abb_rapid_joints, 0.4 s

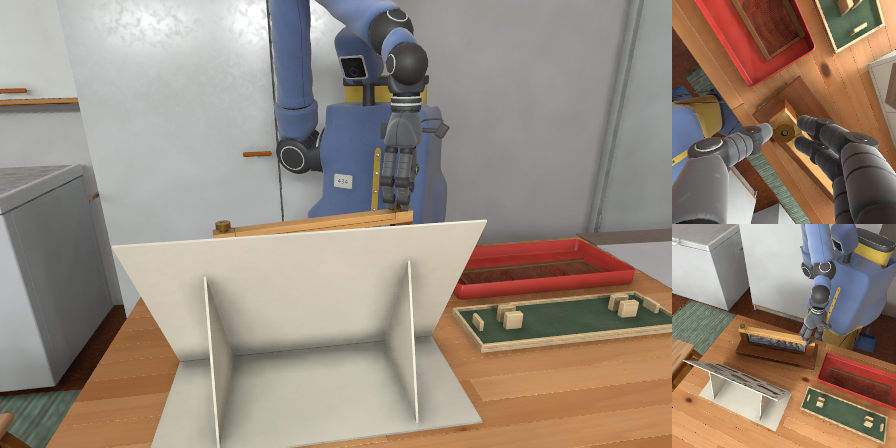R joints 163 -5 -125 113 -17 52 -136, 484 212 1041, -1 -1 -100, 100 -6 -1, 30, tips 0 -27 177, 15 26 178, -15 25 178. Torso joints 450. Base. Camera 1318 403 1283, -87 -36 -33, -37 93 -2
MoveAbsJ [163.4,-5.5,-125.2,113.1,-17.3,52.1,-136.2], vmax, fine, tool0;
g_MoveTo 30.0;
Set_thumb [0.0,-26.9,176.8];
Set_index [15.2,25.9,177.8];
Set_middle [-15.2,25.4,178.0];
Set_torso [450.0];
Set_base [0.0,0.0,0.0];

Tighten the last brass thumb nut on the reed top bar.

MoveAbsJ [163.1,-5.1,-124.7,113.3,-18.2,52.0,-138.6], vmax, fine, tool0;
g_MoveTo 25.7;
Set_thumb [0.0,-22.9,176.8];
Set_index [15.2,23.4,177.8];
Set_middle [-15.2,21.9,178.0];
Set_base [-0.1,0.1,0.0];
